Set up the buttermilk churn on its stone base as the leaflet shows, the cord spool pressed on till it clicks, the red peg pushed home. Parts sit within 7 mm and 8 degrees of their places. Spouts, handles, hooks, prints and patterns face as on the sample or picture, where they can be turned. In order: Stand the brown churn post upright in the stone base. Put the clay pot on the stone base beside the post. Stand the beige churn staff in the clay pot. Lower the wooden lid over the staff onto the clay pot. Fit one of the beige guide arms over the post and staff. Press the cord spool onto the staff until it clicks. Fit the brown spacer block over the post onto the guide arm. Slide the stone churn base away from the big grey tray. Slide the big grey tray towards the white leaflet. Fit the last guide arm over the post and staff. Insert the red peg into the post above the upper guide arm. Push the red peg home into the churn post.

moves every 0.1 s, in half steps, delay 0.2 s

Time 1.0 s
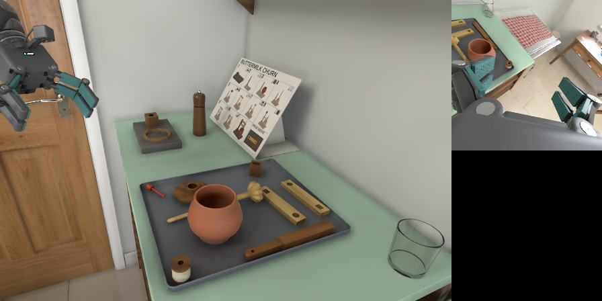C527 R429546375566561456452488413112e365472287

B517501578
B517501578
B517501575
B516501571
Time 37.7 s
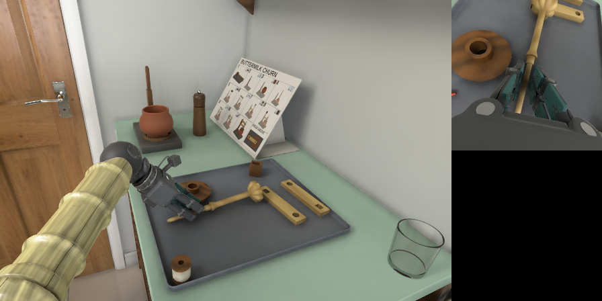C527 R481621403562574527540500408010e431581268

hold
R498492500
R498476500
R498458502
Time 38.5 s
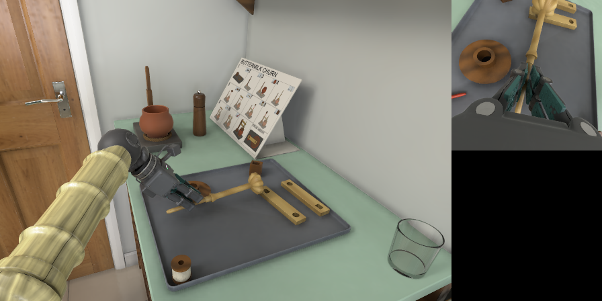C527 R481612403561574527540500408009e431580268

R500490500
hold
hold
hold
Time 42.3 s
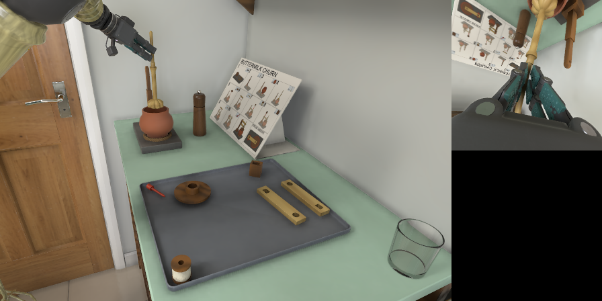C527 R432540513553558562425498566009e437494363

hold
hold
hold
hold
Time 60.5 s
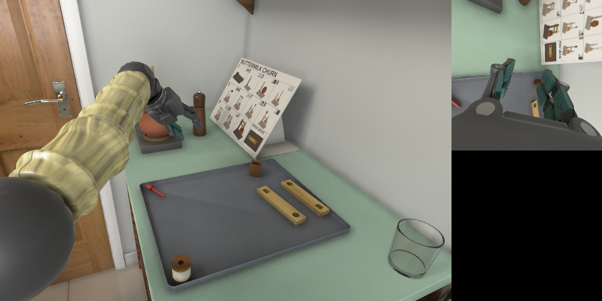C527 R476584450543572554584446505054e450549300

R585528447470480504500e502512500
R587532449469480507500
R586534453469480509500
R586534455471484510500
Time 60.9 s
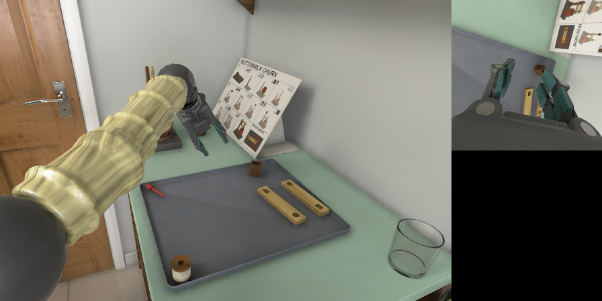C527 R495590438534584543583452529054e448552297

R586536455472490514500
R585538457472494516500
R587542459474496518500
R585546461474500518500
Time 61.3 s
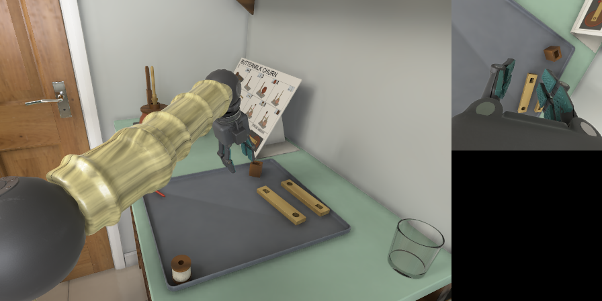C527 R514598428521594527582468547054e451551302

R582548466476500518500
R573546473478500515500
R562544479482502513500
R546534485485502508500
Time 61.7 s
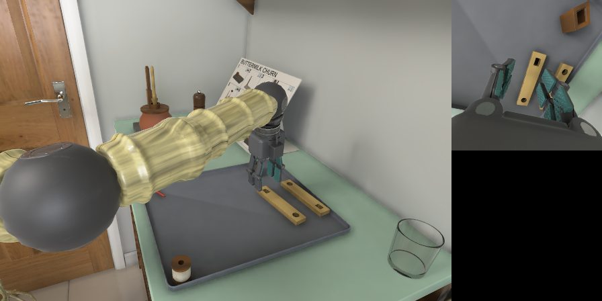C527 R532608420506599510585489552054e456548315

R529524490490500503500
R514512496494500501500
R504504499
hold
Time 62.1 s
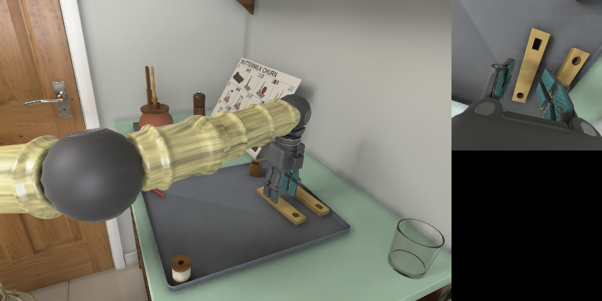C527 R541615417499600501585500552054e460548327

hold
hold
hold
R500508500500500498500
R502520500
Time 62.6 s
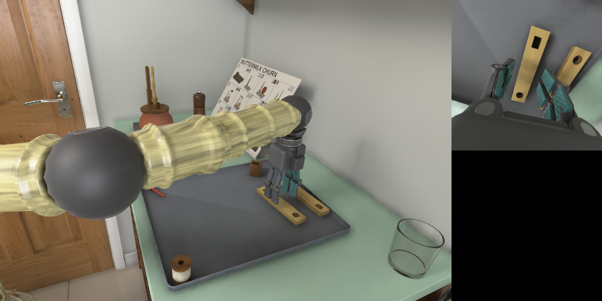C527 R542616417500600501585500552054e460549329

R502528500500500498500
R500528502
R498522502
R498516500
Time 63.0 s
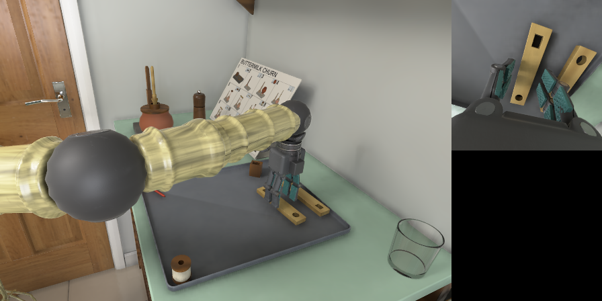C527 R542619416500600500585499552054e460550329

R498508500
hold
hold
R498496502500500500460
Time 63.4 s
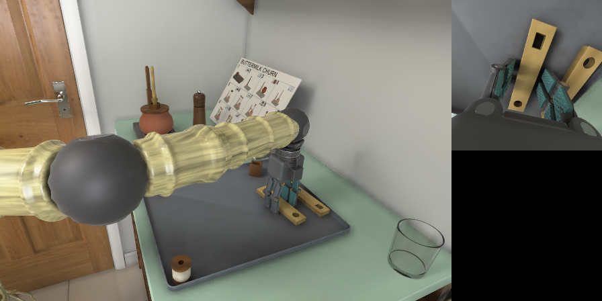C527 R542624416501600500585499552054e460551329

R498498502500500500460
R498498500500500500460
R498498500500500500466
hold
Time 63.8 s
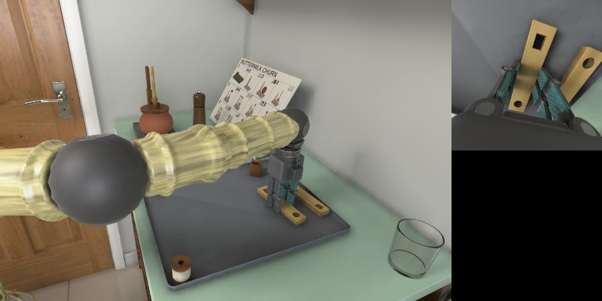C527 R542623417501600500585499552034e460551329

hold
R498492500
R498480500
R498466500
R498458500
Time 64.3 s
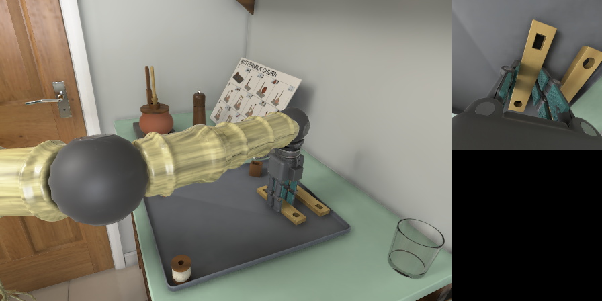C527 R542623417501600500585499552034e460551329

R498460502
R498470502
R498482500
hold
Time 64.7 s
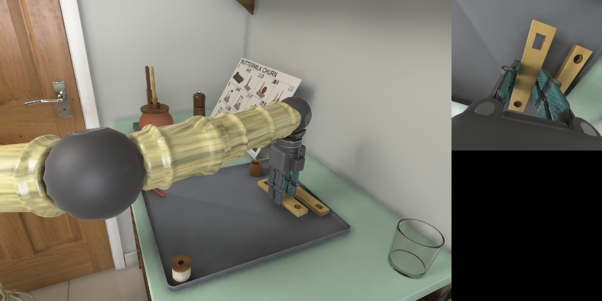C527 R542615416501600501585499552034e460548328

hold
hold
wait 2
R485486506e499502494
R472470514
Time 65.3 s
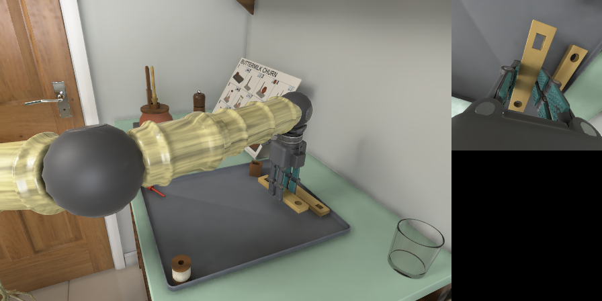C527 R542613416501600500585499552034e460548328

R453452527
R439438539500502500500
R433432550
R432434557500502500500
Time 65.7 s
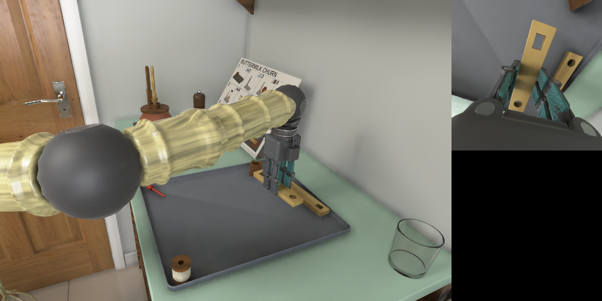C527 R537608419501600501585499552034e459546327

R432438561
R434440562500504502500
R435440566
R434442570
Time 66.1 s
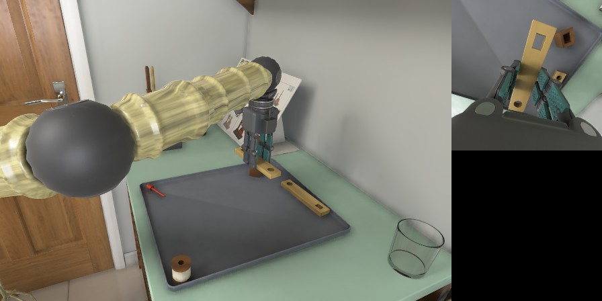C527 R523594431502600500586498551034e457539328

R434444572500502500500
R436446572500504500500
R436448572
R436450574500502500500
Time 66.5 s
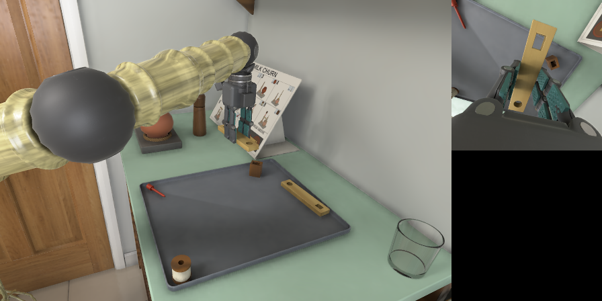C527 R509582445501600500587499549034e456532336

R436452574e494472553
R436452576500504500500
R436454576
R435454578
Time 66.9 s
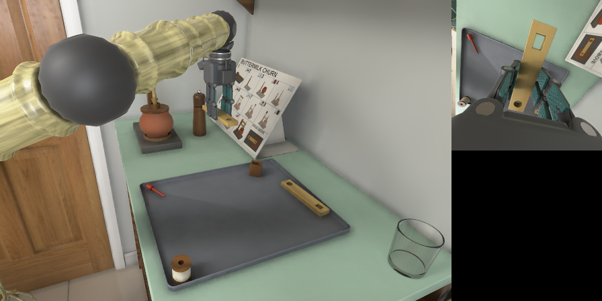C527 R497573459501600500588499547034e455524347

R435456578500502500500
R437458578502504500500
R437458578
R435460578500502500500
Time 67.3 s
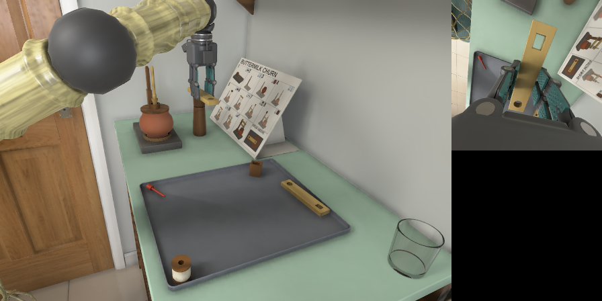C527 R483563475501600500589499546034e451517361

R433462579500502500500
R431466581500502500500
R431468579500504500500
R430470577
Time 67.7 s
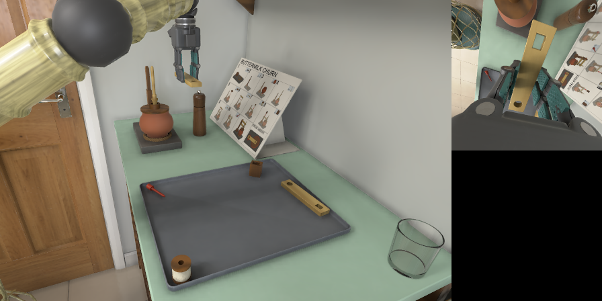C527 R467553494501600500590499544034e446510376

R430472577502502500500
R429474577502502500500
R424480576500504500500
R424486574
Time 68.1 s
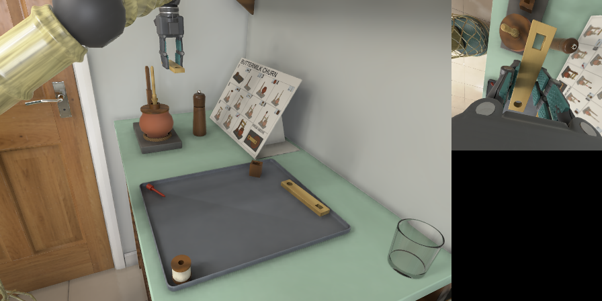C527 R454548509501600500591499542034e439506392

R429494565502502500500
R435502552502502500500
R450506534
R464508519500502502500
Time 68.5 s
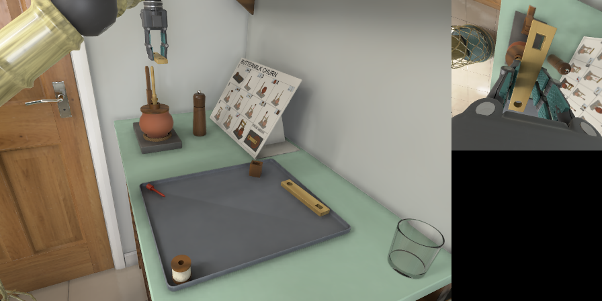C527 R437544527501600500592499540034e431503407

R477506509
R487504506
hold
hold
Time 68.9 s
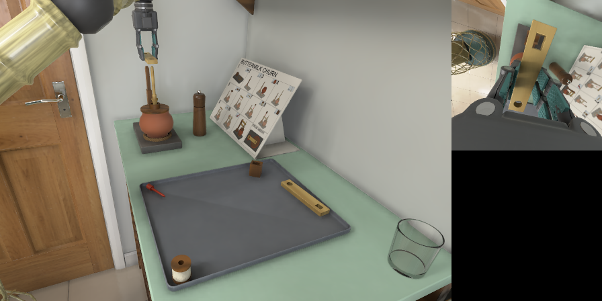C527 R428546532501600500592499539034e428503412

hold
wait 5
R498498498
hold
hold
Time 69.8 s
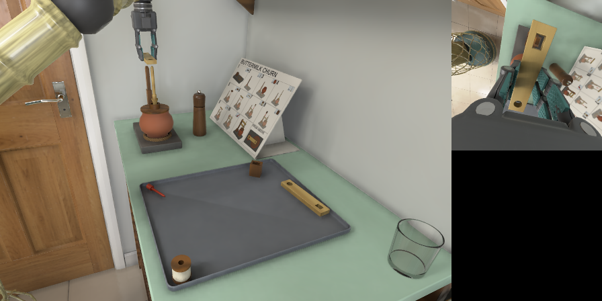C527 R427546532500600500592500539034e428503413

R500500500
R500502500
R502512502
R505520503
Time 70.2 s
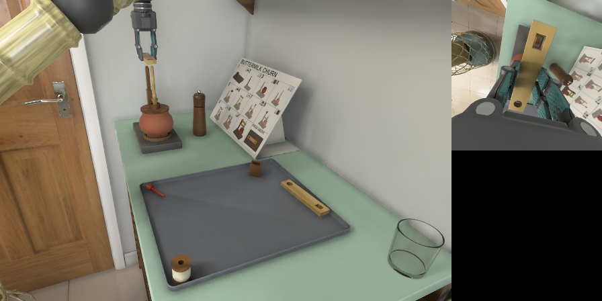C527 R427546532500600500592499539034e428503412

R505528503
R502530502
R498528500
R498526500
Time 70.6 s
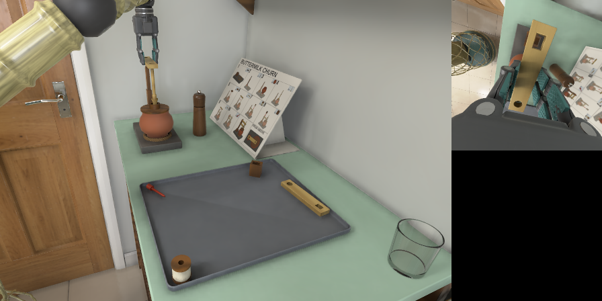C527 R428551533500600500592499539034e429504413

R500524500
R500524500
R500530500
R500542500
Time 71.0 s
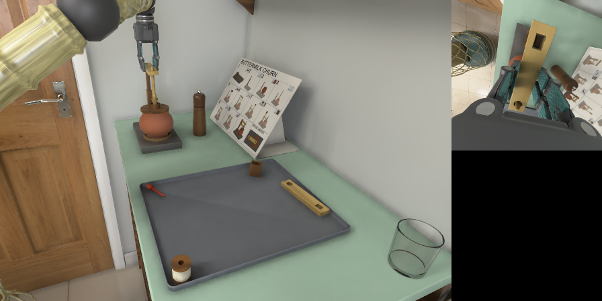C527 R428556533500600500592500539034e431506412

R500552500
R498556500
R498550500
R498540500
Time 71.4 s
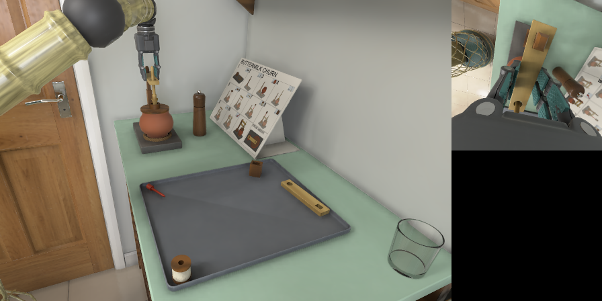C527 R428566533501600500592499539034e433509412

R500530500
R500522500
R500520500
R500518500
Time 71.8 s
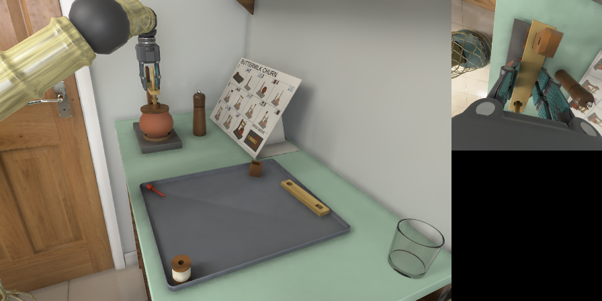C527 R428574533500600500592499539034e435512413

R500516500
R500514498
hold
hold
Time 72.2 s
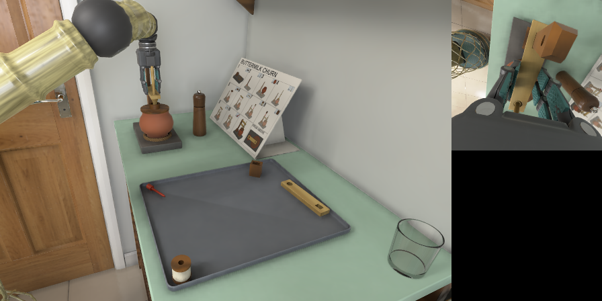C527 R428578533500600500592499539034e436514413

hold
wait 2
R498502500500500500523
hold
hold
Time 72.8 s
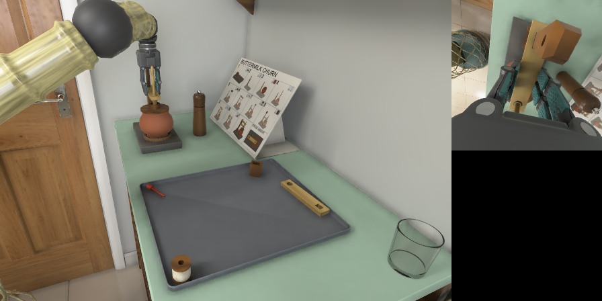C527 R428579533500600501592499539034e436514412

hold
R500488500
R500470500
R500450500
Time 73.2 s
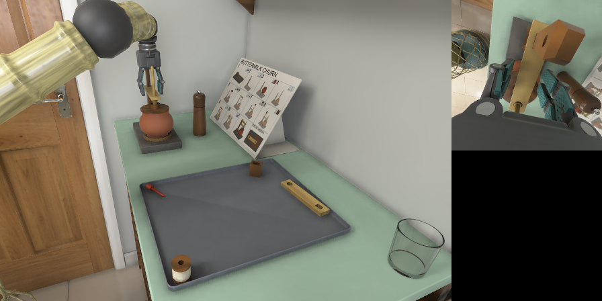C527 R428579533500600501592499539057e436514412

R500436500
R500430500
R500428500
R500426498500500498504
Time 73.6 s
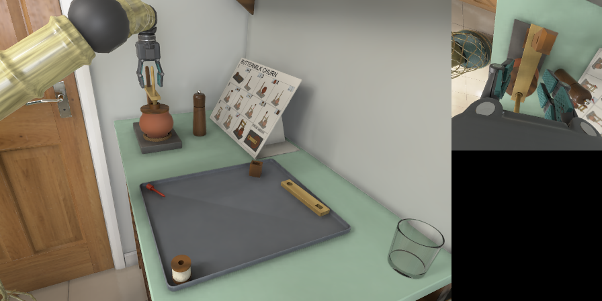C527 R429569533500600501592499539057e434511412

R499422496502500498500
R500430474505500495500
R505446435513500490500
R512466401518500485500
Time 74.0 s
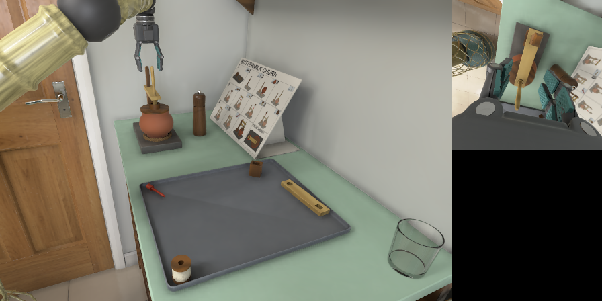C527 R429554532501600501592499539061e431506411

R519482384520500483500
R523498383520500483500
R524508387520500483500
R526512387520502483500
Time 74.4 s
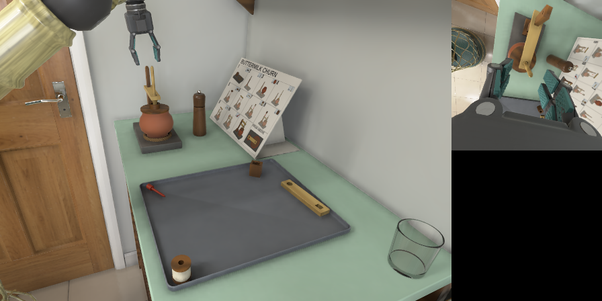C527 R431545514511598513591484538061e436499387

R529514384520504485500
R532516386520508487500
R532520390521512489500
R531524392521514491500
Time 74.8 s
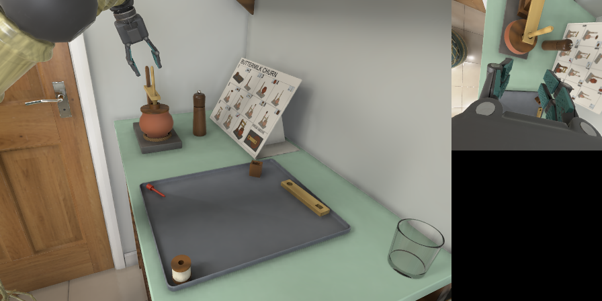C527 R437548489524593528589467533061e442501354

R530526390521516493500
R532526390521518495500
R534528390521518495500
R533532394520516497500e498608377
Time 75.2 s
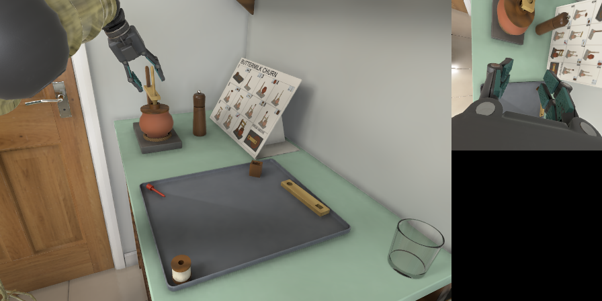C527 R444553465535585540588456517061e444512323

R532532398520516499500
R534534400518516501500
R532534400518516501500
R532536398517518504500
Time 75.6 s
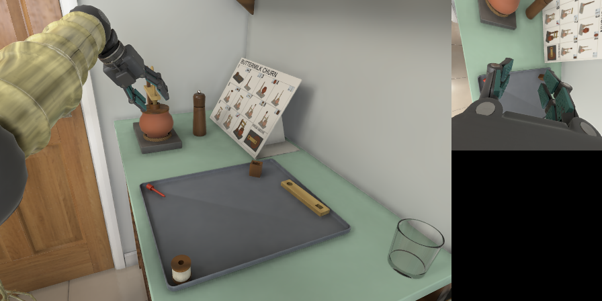C527 R451558444541577548588452501061e443535296

R531538396515518506500
R533540396514518510500
R533542398512518512500
R533544396512518512500
